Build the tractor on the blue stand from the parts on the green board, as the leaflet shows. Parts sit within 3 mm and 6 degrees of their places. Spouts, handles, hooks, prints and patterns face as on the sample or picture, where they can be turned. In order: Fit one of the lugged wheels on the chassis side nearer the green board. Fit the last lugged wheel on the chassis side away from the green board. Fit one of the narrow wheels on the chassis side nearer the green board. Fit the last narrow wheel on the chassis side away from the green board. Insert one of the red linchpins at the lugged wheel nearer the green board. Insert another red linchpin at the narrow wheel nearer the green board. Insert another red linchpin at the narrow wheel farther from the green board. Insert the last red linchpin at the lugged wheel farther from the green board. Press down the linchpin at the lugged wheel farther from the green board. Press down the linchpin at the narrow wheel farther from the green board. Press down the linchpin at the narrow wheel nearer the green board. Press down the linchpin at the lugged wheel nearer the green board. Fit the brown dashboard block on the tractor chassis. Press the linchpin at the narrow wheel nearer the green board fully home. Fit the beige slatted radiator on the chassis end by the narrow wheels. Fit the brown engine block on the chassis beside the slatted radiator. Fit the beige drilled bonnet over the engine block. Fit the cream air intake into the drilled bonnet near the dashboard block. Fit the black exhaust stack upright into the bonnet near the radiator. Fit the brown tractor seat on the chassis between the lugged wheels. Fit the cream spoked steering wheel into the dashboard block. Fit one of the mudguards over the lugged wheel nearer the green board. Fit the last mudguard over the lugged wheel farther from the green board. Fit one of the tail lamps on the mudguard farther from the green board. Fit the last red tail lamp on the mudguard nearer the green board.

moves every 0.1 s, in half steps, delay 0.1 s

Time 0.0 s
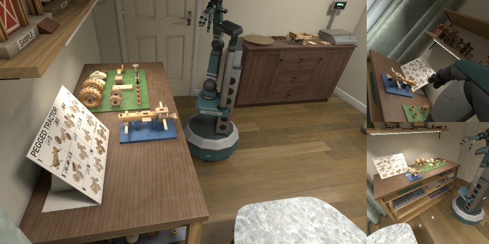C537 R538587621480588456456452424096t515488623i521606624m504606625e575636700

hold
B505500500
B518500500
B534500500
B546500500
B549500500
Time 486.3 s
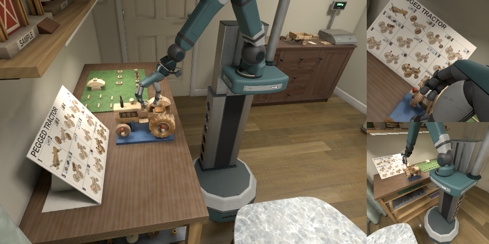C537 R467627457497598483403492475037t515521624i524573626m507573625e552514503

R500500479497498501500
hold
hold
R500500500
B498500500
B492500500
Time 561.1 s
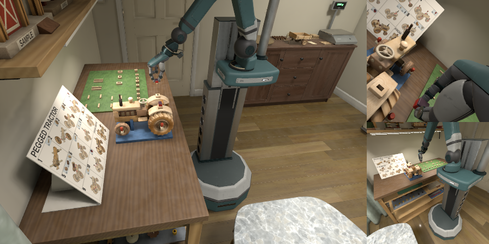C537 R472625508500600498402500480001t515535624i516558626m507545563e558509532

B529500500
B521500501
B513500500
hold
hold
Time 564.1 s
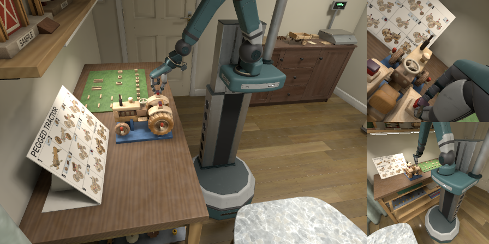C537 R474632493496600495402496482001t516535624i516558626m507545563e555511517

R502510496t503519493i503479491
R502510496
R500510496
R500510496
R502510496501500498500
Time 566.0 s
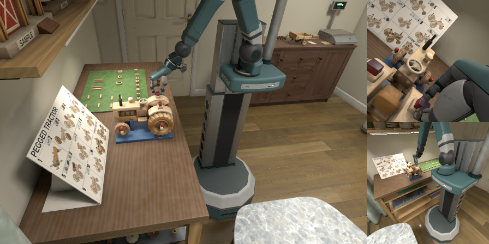C537 R474634492497600495402496482006t515532624i516561626m507545563e554511516

Rt500488500i500512500m500499507
Rt500494500i500506500m500500506
Rt500499500m499501506
Rm499500505
R500488500
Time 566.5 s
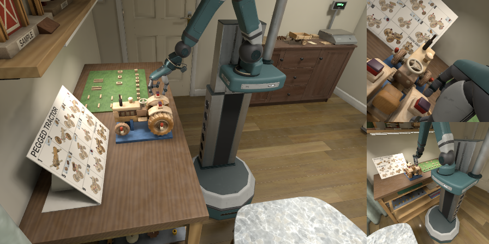C537 R474634492497600495402496482025t515519624i516574625m506543572e554511516

R500468500
R502444501
R506428501
R518424505
R534428509
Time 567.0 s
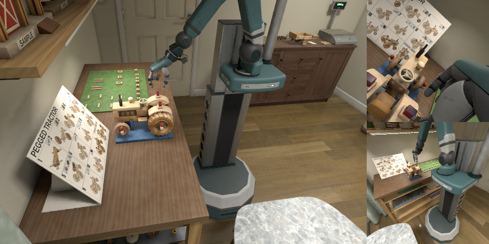C537 R475621492497600494402496482025t515519624i516575625m506543574e563508519

R541440512
R539456512
R528474508
R514490503
R502498501
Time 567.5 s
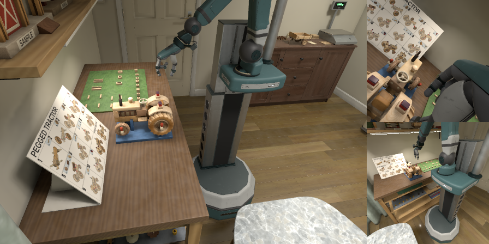C537 R484609495497600495402496482025t515519624i516575625m506543574e581504523

hold
hold
hold
hold
hold
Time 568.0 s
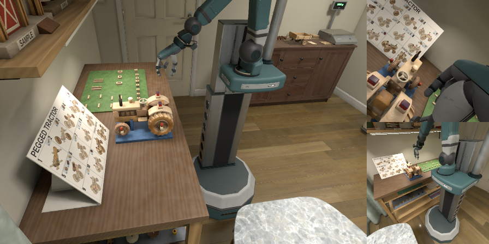C537 R484609495497600495402496482025t515519624i516575625m506543574e581504523

hold
hold
hold
hold
hold
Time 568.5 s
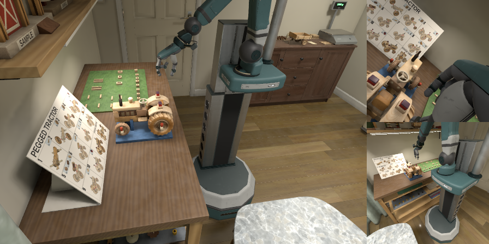C537 R484609495497600495402496482025t515519624i516575625m506543574e581504523

done
